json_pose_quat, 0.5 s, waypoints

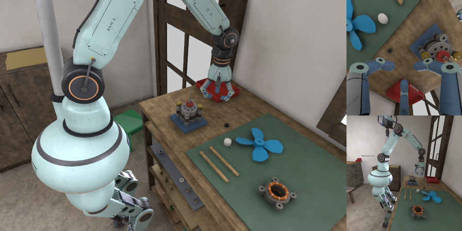R 456 -103 157, 2 -1 -100, -24 97 -1, 44, tips 0 -30 133, 26 15 132, -26 15 133. Base. Camera -101 -642 666, 42 65 -63, 85 -53 1
{"arm": {"position": [0.456, -0.103, 0.157], "rotation": [0.007, -0.122, 0.992, -0.005], "gripper": 0.044, "thumb": [0.000, -0.030, 0.133], "index": [0.026, 0.015, 0.132], "middle": [-0.026, 0.015, 0.133]}, "base": [0.000, 0.000, 0.000]}

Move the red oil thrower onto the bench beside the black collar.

{"arm": {"position": [0.373, -0.033, 0.176], "rotation": [0.003, -0.123, 0.992, -0.003], "index": [0.026, 0.014, 0.132], "middle": [-0.027, 0.015, 0.133]}}
